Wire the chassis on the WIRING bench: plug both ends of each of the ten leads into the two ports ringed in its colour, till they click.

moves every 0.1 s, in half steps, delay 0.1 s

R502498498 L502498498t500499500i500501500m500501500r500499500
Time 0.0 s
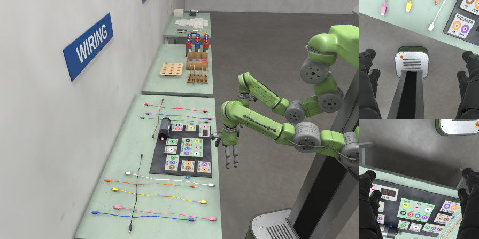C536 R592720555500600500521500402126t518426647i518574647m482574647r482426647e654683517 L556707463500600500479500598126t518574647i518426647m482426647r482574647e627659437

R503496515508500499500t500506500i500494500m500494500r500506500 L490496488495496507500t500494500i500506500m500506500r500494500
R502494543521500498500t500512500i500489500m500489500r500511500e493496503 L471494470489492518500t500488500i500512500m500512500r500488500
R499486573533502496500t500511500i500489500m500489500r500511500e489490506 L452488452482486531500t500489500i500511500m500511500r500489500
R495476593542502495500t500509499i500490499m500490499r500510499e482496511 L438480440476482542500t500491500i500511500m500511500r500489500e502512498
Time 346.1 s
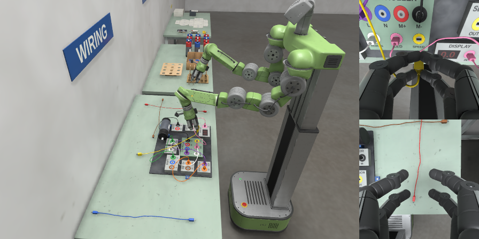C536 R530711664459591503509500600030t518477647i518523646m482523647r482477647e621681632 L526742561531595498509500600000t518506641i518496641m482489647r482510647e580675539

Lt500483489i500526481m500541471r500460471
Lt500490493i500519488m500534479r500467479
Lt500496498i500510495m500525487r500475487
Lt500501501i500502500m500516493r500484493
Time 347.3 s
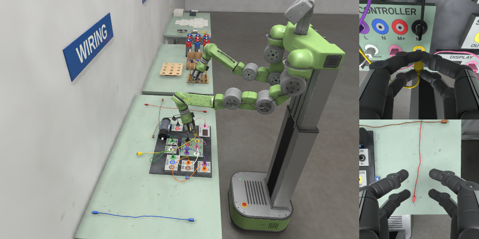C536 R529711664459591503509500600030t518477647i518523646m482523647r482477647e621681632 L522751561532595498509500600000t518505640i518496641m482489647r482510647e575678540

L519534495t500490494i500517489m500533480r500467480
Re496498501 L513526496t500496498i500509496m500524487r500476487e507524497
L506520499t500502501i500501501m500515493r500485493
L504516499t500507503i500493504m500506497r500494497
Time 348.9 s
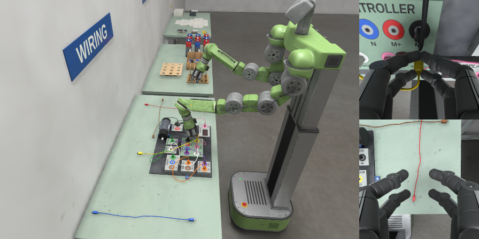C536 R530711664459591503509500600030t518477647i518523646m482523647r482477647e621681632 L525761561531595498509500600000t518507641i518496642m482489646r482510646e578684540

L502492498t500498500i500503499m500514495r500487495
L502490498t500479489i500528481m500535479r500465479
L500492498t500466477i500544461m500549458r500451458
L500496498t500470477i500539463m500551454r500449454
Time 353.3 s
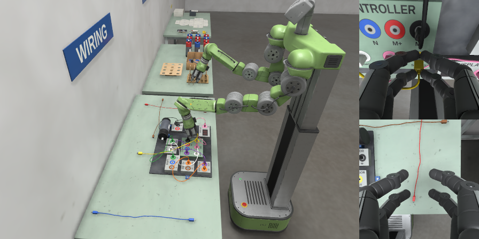C536 R530711664459591503509500600030t518477647i518523646m482523647r482477647e621681632 L525759561531595498509500600001t518509644i518492645m482490647r482510647e577683540

L500514498t500470480i500540467m500545464r500454463
L504514499t500467474i500543458m500552451r500448450
L509516498t500474481i500536469m500548460r500452460
Lt500480486i500530478m500542469r500458469
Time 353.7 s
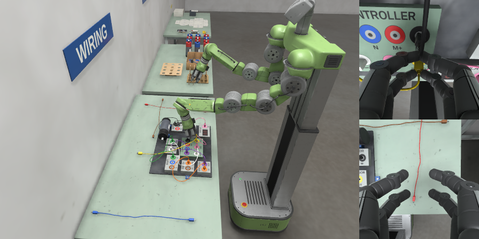C536 R530711664459591503509500600030t518477647i518523646m482523647r482477647e621681632 L523761561531595498509500600000t518505642i518496642m482489647r482510647e576682540

Lt500487491i500522485m500535477r500465477
Lt500493495i500514492m500527485r500473485
Lt500499499i500504498m500518492r500482492
Lt500506502i500494503m500508497r500492497
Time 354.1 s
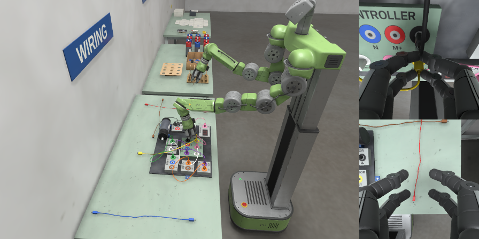C536 R530711664459591503509500600030t518477647i518523646m482523647r482477647e621681632 L523761561531595498509499600000t518506641i518496642m482489647r482510647e575682541

Lt500506503i500493504m500506498r500494498
L509514498t500505502i500494503
L507506497t500489495i500514492m500523488r500478488e507514497
L504500499t500473483i500536472m500542470r500459470
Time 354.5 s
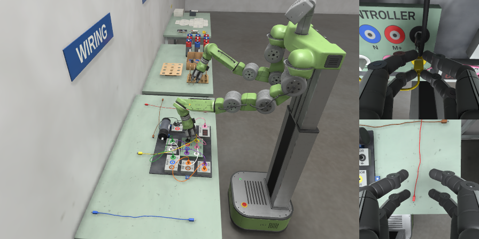C536 R530711664459591503509500600030t518477647i518523646m482523647r482477647e621681632 L523761561531595498509499600007t518512644i518490646m482489647r482510647e575682541

L502496498t500465474i500545457m500552452r500448451
L506492499t500473481i500537468m500549458r500451458
L513490498t500479486i500530477m500544467r500457467
L519492497t500485490i500523484m500537475r500463475
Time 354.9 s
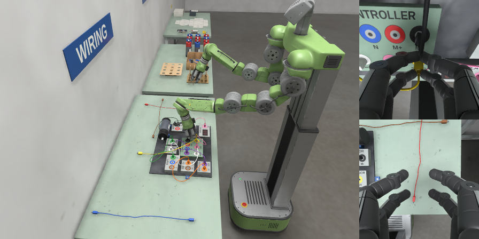C536 R529711664459591503509500600030t518477647i518523646m482523647r482477647e621681632 L524760561531595498509500600000t518505641i518496641m482489647r482510647e577683540

L521496496t500491495i500515491m500530483r500471483
L517502497t500492496i500514493m500527485r500473485
L511510498t500477485i500533475m500544466r500456466
L504514499t500469477i500542461m500552451r500448451
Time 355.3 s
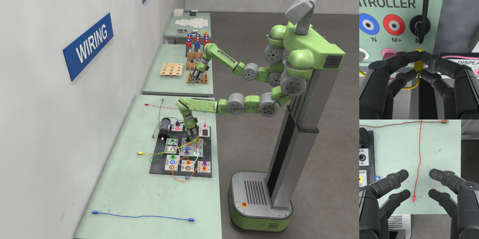C536 R530711664459591503509500600030t518477647i518523646m482523647r482477647e621681632 L527760561531595498509500600000t518506641i518495642m482489647r482510647e580685539

L505516497t500468477i500542461
L507516497i500543461
hold
Lt500469477i500544461
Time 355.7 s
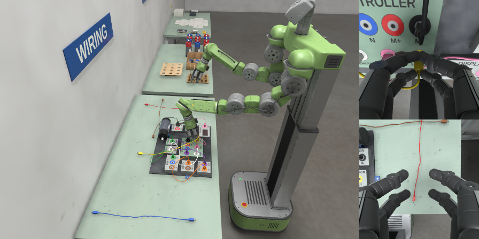C536 R530711664459591503509500600030t518477647i518523646m482523647r482477647e621681632 L527761561531595498509499600000t518504641i518495642m482489647r482510647e580685540

Li500545460
hold
Lt500469477
Lt500468477i500546459
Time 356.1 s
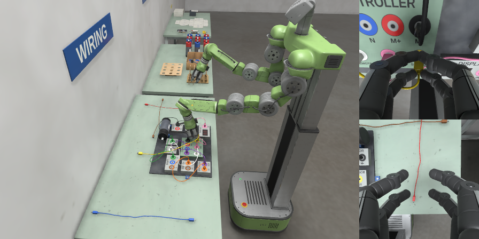C536 R530711664459591503509500600030t518477647i518523646m482523647r482477647e621681632 L527761561531595498509500600000t518503642i518495643m482489647r482510647e579685540

L507514497
L507506497
L507500497
L505494497i500547457
L502484498t500468475
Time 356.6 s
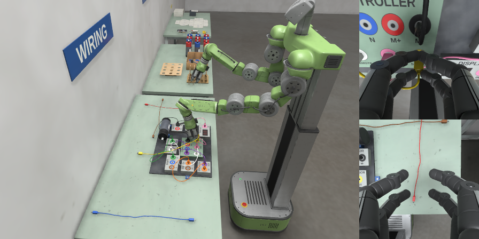C536 R530711664459591503509500600030t518477647i518523646m482523647r482477647e621681632 L527761561532595498509500600000t518503643i518495644m482489647r482510647e580685540

L494464501
L490444500e487472502
L492428499e492470501
L500430498
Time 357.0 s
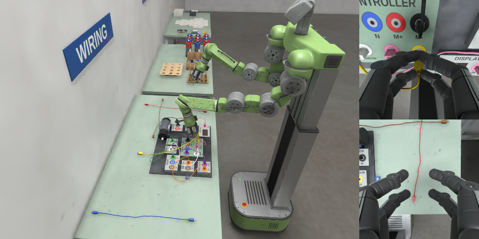C536 R530711664459591503509500600030t518477647i518523646m482523647r482477647e621681632 L526754561531595498509500600000t518503643i518495644m482489647r482510647e580682540

L507448497
L511470498
L506484499
hold
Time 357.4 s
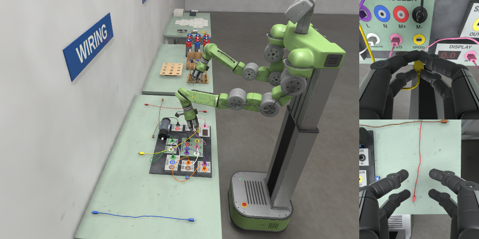C536 R530711664459591503509500600030t518477647i518523646m482523647r482477647e621680632 L526743561531595498509500600000t518503643i518495644m482489647r482510647e581677539

hold
hold
hold
L504482499502504509500
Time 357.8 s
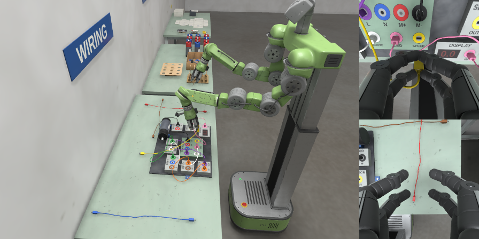C536 R530711664459591503509500600030t518477647i518523646m482523647r482477647e621680632 L526742561531595498509500600000t518503643i518495644m482489647r482510647e581676539

L506468499502510521500
L508472499503514529500e556524492
L508486499504516533500e561536489
L508500501508518534500e564544485
